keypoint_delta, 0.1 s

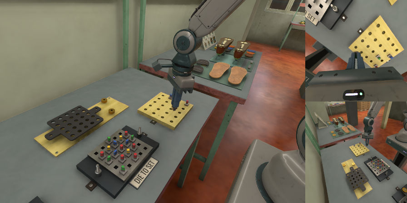R 116 341 519, 0 100 1, -28 -1 96, 6. Base. Camera 448, 5 55 83, 100 -9 0

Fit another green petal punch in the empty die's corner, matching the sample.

R485500476504500509493500490 B500500500
